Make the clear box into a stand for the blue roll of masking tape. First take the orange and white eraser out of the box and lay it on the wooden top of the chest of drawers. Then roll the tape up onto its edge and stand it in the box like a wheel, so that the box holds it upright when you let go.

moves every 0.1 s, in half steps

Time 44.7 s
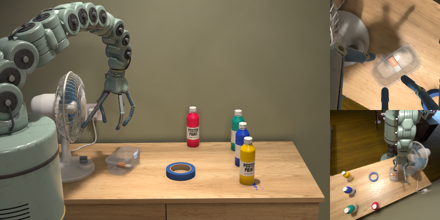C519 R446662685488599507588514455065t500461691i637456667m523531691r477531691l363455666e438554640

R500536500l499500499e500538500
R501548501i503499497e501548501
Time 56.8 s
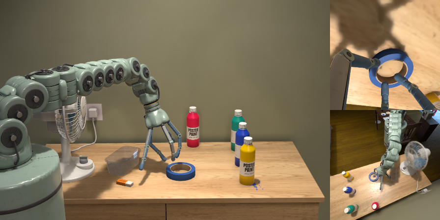C519 R499693671530594485584466457037t500476691i638455666m514520691r485520691l364456668e449600642

R503524500
R503534500
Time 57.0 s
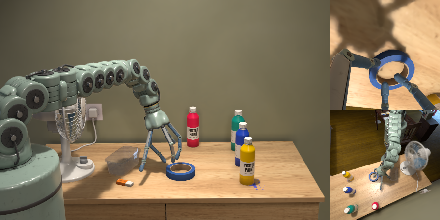C519 R499695671530594485584466457037t500476691i638455666m514520691r485520691l364456668e449602642

R501536501
R499534501
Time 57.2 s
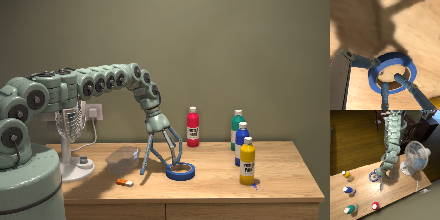C519 R500699671530594485584466457037t500476691i638455666m514520691r485520691l364456668e449606643

R499526501
R500516500499500499500
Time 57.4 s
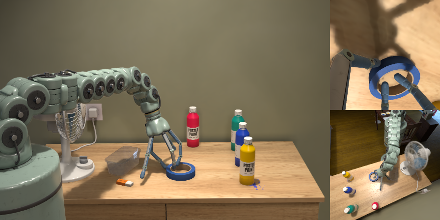C519 R500702671530594485584466457037t500476691i638455666m514520691r485520691l364456668e449609643

R499512499
hold
